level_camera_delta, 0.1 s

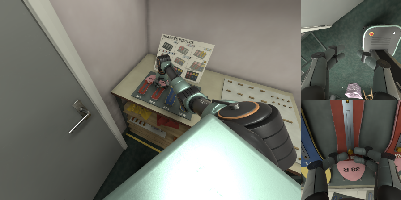R 81 644 629, 0 100 0, -89 0 45, 12, tips 0 -16 130, 12 14 131, -12 13 130. L -326 738 -121, -9 99 -10, 86 12 49, 30, tips 0 24 145, 12 -23 147, -12 -23 147. Base. Head -36 52. Camera 1512, 0 79 61, 100 0 0

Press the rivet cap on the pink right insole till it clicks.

R496491501500500500499t500500500i500500500m500500501 L500500500500500500501t500500500i500500500m500500500 B500500500
